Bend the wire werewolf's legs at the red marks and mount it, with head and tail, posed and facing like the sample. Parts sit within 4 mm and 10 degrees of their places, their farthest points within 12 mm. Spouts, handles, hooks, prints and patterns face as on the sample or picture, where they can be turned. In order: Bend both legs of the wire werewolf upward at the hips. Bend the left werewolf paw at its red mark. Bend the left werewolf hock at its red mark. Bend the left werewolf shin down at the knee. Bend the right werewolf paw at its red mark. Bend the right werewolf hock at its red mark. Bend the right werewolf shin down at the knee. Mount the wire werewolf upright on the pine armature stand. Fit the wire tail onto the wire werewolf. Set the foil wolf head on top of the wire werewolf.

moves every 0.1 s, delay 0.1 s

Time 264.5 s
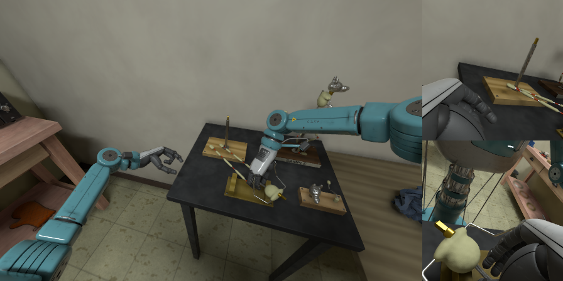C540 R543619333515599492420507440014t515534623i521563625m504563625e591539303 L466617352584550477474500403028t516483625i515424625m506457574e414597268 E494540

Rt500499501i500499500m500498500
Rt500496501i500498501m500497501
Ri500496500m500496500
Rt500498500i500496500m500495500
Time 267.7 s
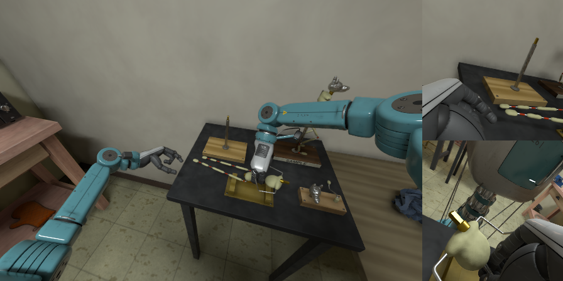C540 R540613331508600494448499415000t514541622i521547624m505548624e585539306 L466617352584550477474500404028t516483625i515424625m506457574e414597268 E494540

R496501499500488503500t503520492i498487494m500492495
R497502499499490503500
R498504499499492502500
R499506499500493502500t504521491m501491494
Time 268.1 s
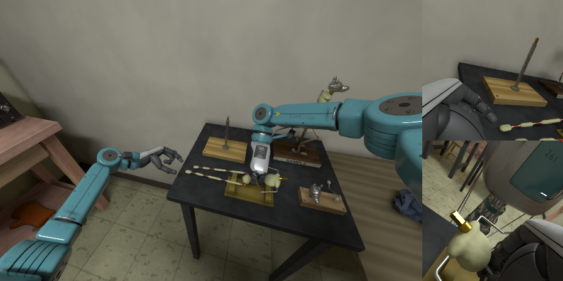C540 R539614331504600494463497407000t514540623i523546624m504548624e582540307 L466617352584550477474500403028t516483625i515424625m506457574e414597268 E494540

R499508499500494501500
R499509499500496501500
R499509500500498501500
R500508500
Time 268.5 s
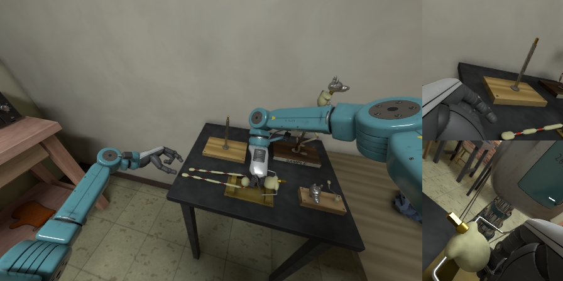C540 R538618330503600495470496405000t514540623i523546624m503547623e580542307 L466617352584550477474500404028t516483625i515424625m506457574e414597268 E494540

R500505500
hold
hold
R500502500t505522491i496486493m502492496
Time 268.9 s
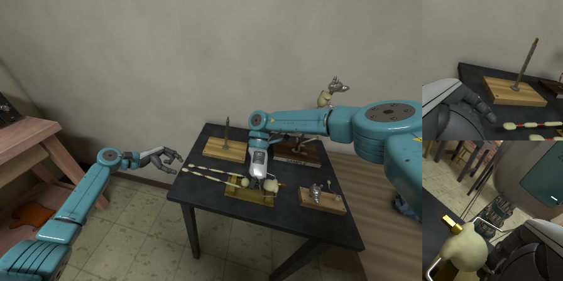C540 R538619331503600495470496405000t514541623i523547624m503546623e579544308 L466617352584550477474500404028t516483625i515424625m506457574e414597268 E494540

R500503500t505523490i496485493
R500504500t504524489m501494497
R500504500t503518492i498488494m500495497
R500503500t501506498i500495498m500498499
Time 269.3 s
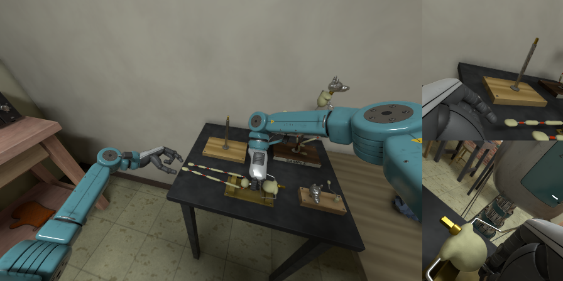C540 R538621331503600495470496405000t514541623i520549625m504546623e579544308 L466617352584550477474500404028t516483625i515424625m506457574e414597268 E494540

Rt501499500i502499500m500501500
Rt500499500i504501500m500501500
Rt500499500i502502500m500502500
Rt500498500i501502500m500503500
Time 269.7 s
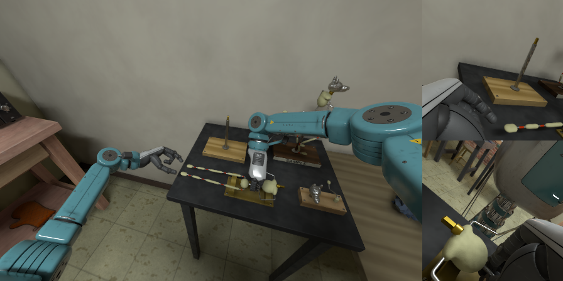C540 R538621331503600495470496405000t515538623i521550625m505547624e579545308 L466617352584550477474500404028t516483625i515424625m506457574e414597268 E494540

Rt500495500i501508500m500508501
Rt501491500i501515499m500512501
Rt501492501i500512499m499511501
Rt500497501i499507500
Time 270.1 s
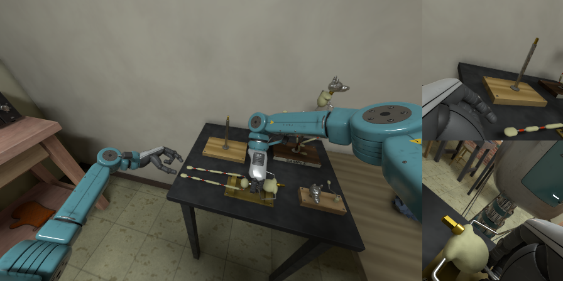C540 R538621331503600495470496405012t515531623i522558625m505557624e579545308 L466617352584550477474500404028t516483625i515424625m506457574e414597268 E494540

Rt500501501m499503501
R499496501501499498500
R498491501501499496500m500501500
R497488501501499497500
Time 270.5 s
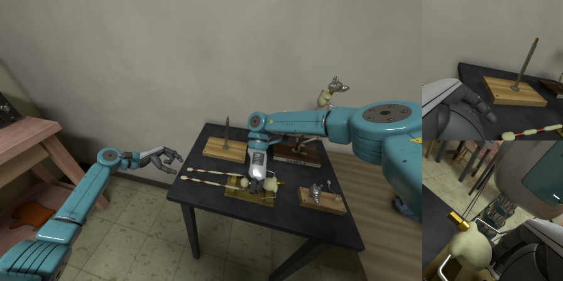C540 R538620331505600496471497404017t515531625i521562625m504562625e578544308 L466617352584550477474500404028t516483625i515424625m506457574e414597268 E494540

R497488501
R497488500500499501500e499491500
R497488500499500503500t500504500i500498500m500498500e500491500
R498491500t500506500i500495500m500496500e501495500
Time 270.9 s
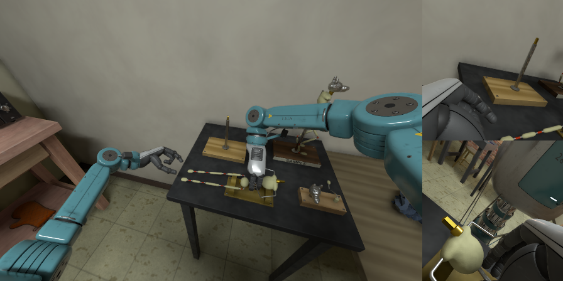C540 R537615331505600496472498404016t515531625i521562625m504562625e578541308 L466617352584550477474500404028t516483625i515424625m506457574e414597268 E494540

R500495500t500506500m500496500
R501497500t500506500i500495500m500495500
R500497500t500505500i500495500m500495500
R500497501t500505500i500495500m500495500
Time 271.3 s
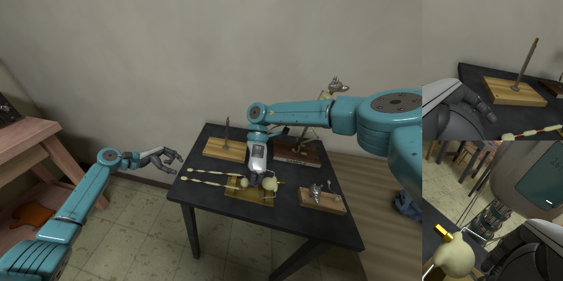C540 R537613331504600495471497404004t515538625i521557625m504557625e578539308 L466617352584550477474500404028t516483625i515424625m506457574e414597268 E494540

R500497501t500504500i500495500m500495500
Rt500505499i500498499m500499500
Rt501513495i499492497m500497498
Rt502523490i498486493m501494496
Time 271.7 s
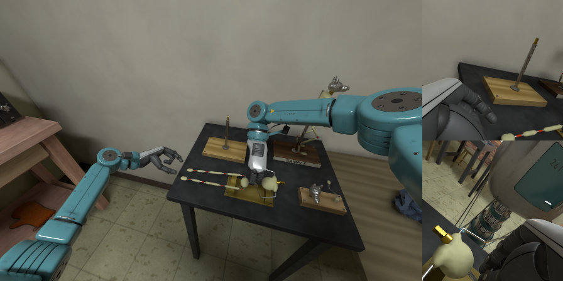C540 R537612331504600495471497404000t515542625i521553625m504552625e578539308 L466617352584550477474500404028t516483625i515424625m506457574e414597268 E494540

Rt502515494i499490496m500496498
Rt502505498i500495498m500499500
Rt501501500i501498500m500501501
Rt501501499
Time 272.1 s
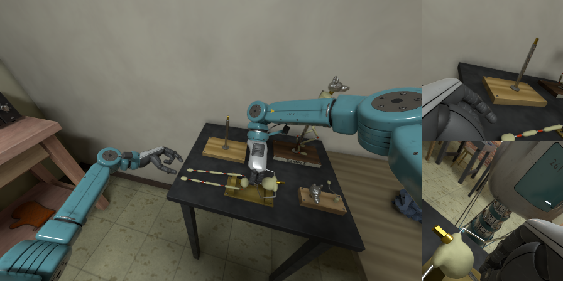C540 R537612331504600495471497404000t514544624i521553625m504551624e578539308 L466617352584550477474500404028t516483625i515424625m506457574e414597268 E494540

Ri500498499
hold
hold
hold
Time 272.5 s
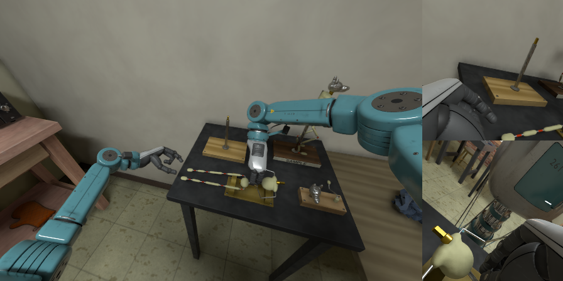C540 R537612331504600495471497404000t515543624i521553625m504552625e578539308 L466617352584550477474500404028t516483625i515424625m506457574e414597268 E494540

hold
hold
hold
hold
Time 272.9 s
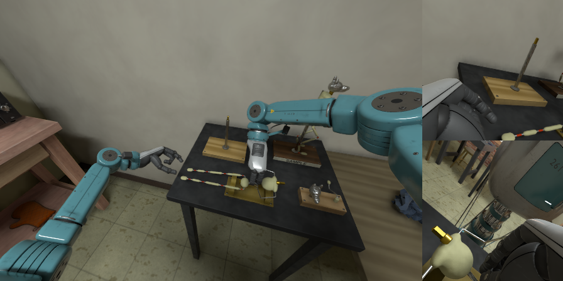C540 R537612331504600495471497404000t515543623i521553625m504552625e578539308 L466617352584550477474500404028t516483625i515424625m506457574e414597268 E494540

hold
hold
hold
hold
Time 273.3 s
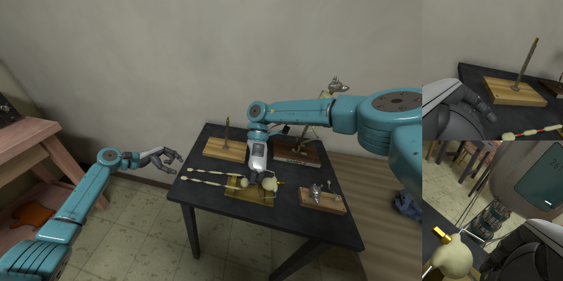C540 R537612331504600495471497404000t515543623i521553625m504552625e578539308 L466617352584550477474500404028t516483625i515424625m506457574e414597268 E494540

hold
hold
hold
R500503500500498500500 L501504498
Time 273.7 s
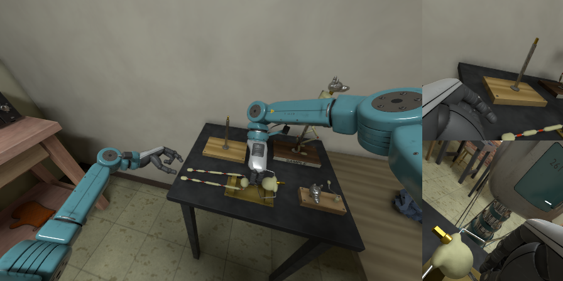C540 R537612331504600495471497404000t515543623i521553625m504552625e578539308 L466617352584550477474500404028t516483625i515424625m506457574e414597268 E494540

R500506500500497500500 L502508497
R499507500500497500500 L503511497500499499500
R499507501500497500500 L504512497500498499500
R500506501 L504512496
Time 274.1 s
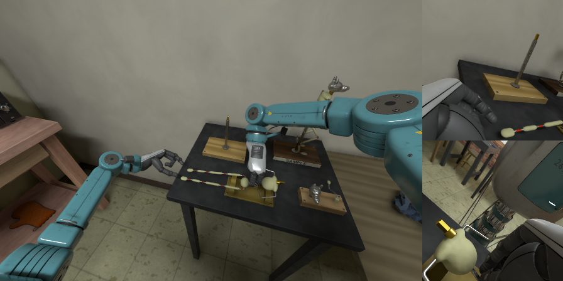C540 R536614331504600496475497403000t515543623i521553625m504552625e577540308 L467620350584549478475500403028t516483625i515424625m506457574e415598267 E494540

R500505500500499500500 L505511496500499500500
R500505499 L507509496500499500500
R500505500 L509507495
R500504500 L511504496
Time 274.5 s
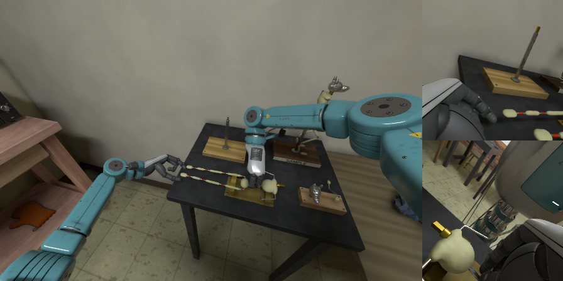C540 R537616331504600496477497403000t515543623i521553625m504552625e576541308 L469624349585549479476500403028t516483625i515424625m506457574e416601264 E494540

R500505499t501505499i500496499m500499500 L512501497
R500506499 L510499498
R500507499 L506496499500499501500
R500509499t501505498m500499499 L502490500502499505500
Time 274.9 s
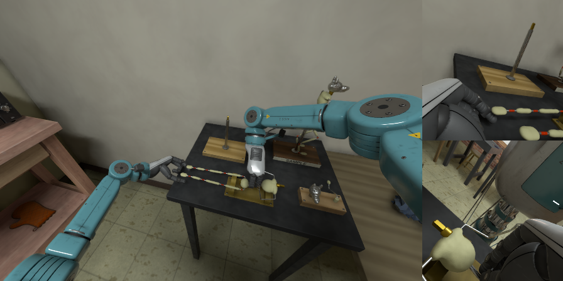C540 R536616332504600496476497403000t515544624i522553625m504552625e576542309 L474625348585549479476500403028t516483625i515424625m506457574e418602263 E494540

L501485500503500510500
R500509498 L503481500503501514500
L504477500503500516500
L506474499504500518500
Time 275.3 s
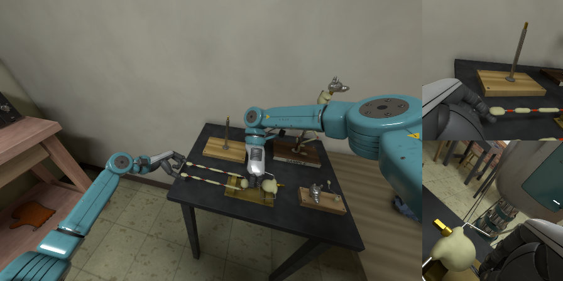C540 R537617332504600496476497403000t515544623i522553626m504552625e576542309 L475619347575563482477500403028t515483625i515424625m506457574e414600264 E494540

Rt501506499i499495498 L507472498505501518500
L509471498505501518500
L511472498504500518500
L513472498504500518500
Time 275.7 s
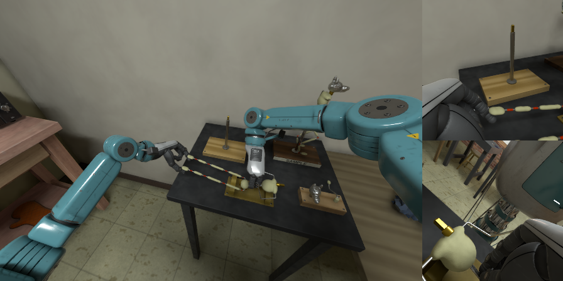C540 R537617332504600496476497403000t515544624i521553625m504552625e576542309 L476608347556582487477500403028t515483625i515424625m506457574e411595269 E494540

L514473497504501518500
L516474497504501518500
L517475496504501518500
L515479497503501515500t502499499
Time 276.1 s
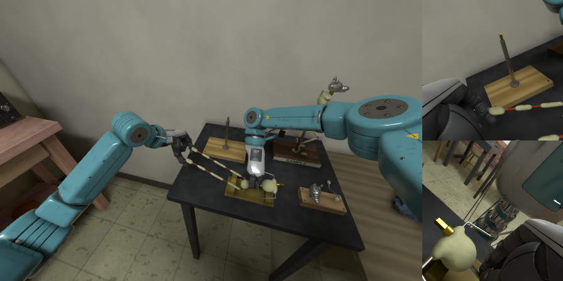C540 R537617332504600496476497403000t515544624i521553625m504552625e576542309 L480598346536593492477500403028t514483625i515424625m506457574e414587278 E494540

L512485497502501512500
L507492498t502499500
hold
hold
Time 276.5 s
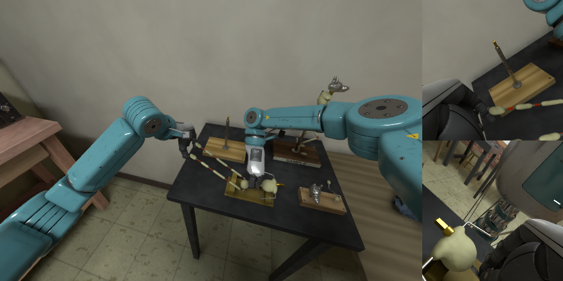C540 R537617332504600496476497403000t515545624i521553626m504552625e576542309 L483592345519598496477500403028t515483624i515424625m506457574e418581284 E494540

hold
L498502501
L493502502500500501500t501497500i501503500
L487497503502501501500t500492500i500508500
L484491502504503501500t500495500i500506500
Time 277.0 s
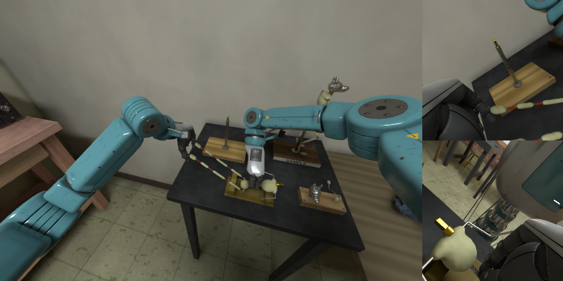C540 R536617332504600496476497403000t515545624i521553626m504552625e576542309 L482592345519598496477500403027t516483624i515424625m506457574e417581284 E494540

L488489497509505503500t500489498i501510498m500500498
L493490494513506504500t499500500i500502500m500499500
L496493492515507504500t499498500i499503500m500500501
L498495491515508505500t499499501i499501501m500500501
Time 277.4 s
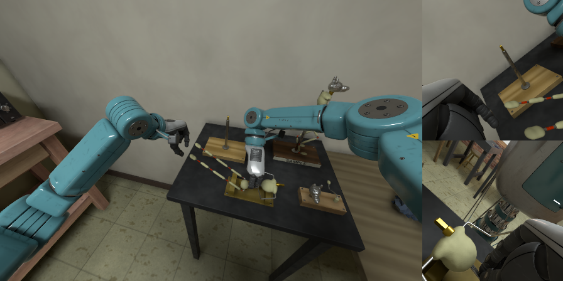C540 R537617332504600496476497403000t515545624i521553626m504552625e576542309 L477588345516599505472509404014t516473624i516433624m506457573e411581281 E494540

L499496491516508505500i500503500
L500497491516508505500t500498500
L501497491516508505500t502487496i502513496m500500498
L502498491516508504500t500498500i499501500m500499500
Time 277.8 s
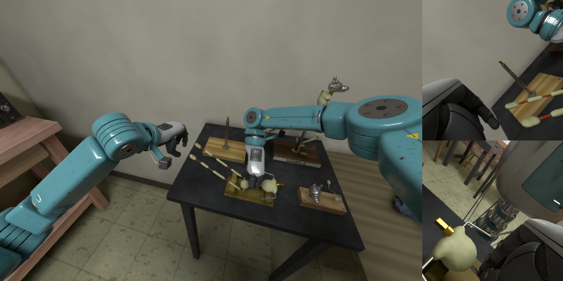C540 R536617332504600496476497403000t515545624i521553626m504552625e576542309 L476586342510595529459531414012t515472624i515435625m506457574e405583276 E494540

L502500491516508504500t500496499i500503499m500500499
L501500491516508505500t500492498i501507498m500500497
L502501491516508505500t500503501i500497501m500500501e487504485
L503502492516508505500i499494502e487504484
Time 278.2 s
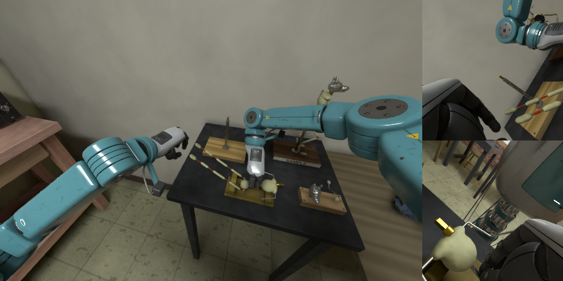C540 R536617332504600496476497403000t515545624i521553626m504552625e576542309 L476585339509586550446547430001t515465623i516442623m506456572e400587269 E494540

L503503492516508505500m500500502
L503502492516508504500
L504503492516508504500
L505504492516508505500
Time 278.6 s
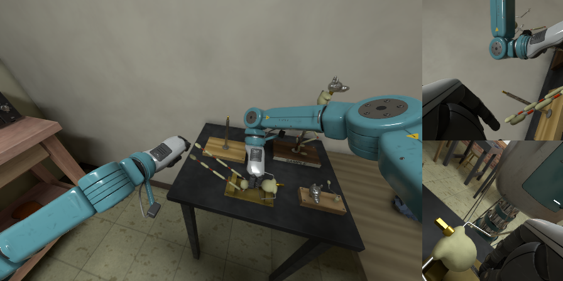C540 R536617332504600496476497403000t515545624i521553626m504552625e576542309 L478585335510572568435557449008t515470624i515437625m506456574e395589262 E494540

L505505492516507505500
L505506492516508504500
L505507493516508505500
L506507494516508505500
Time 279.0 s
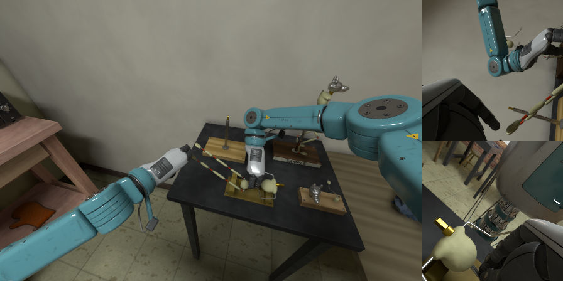C540 R536617332504600496476497403000t515545624i521553626m504552625e576542309 L480586333514557581428562469009t515470624i515436625m506456574e392593254 E494540

L507508494516508504500
L507508493516508504500
L507508494514507504500
L506507495512506504500
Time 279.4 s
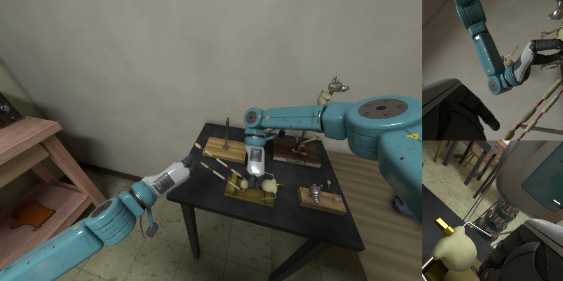C540 R536617332504600496476497403000t515545624i521553626m504552625e576542309 L483588330522535591420560496009t515470624i515436625m506456574e393597246 E494540

L504505497507503502500
hold
L500500501500500500500
L500500501
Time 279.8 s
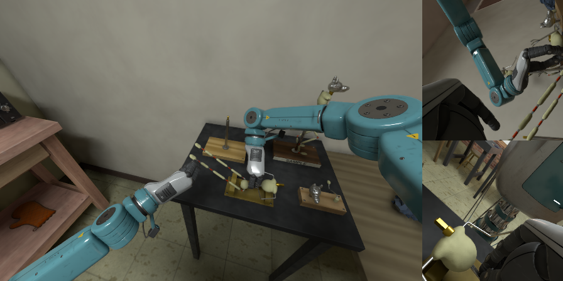C540 R536617332504600496476497403000t515545624i521553626m504552625e576542309 L485590328526525593419558507009t515470624i515436625m506456574e395600242 E494540

L500501501
L501501506
L500501512501500500500
L500501518
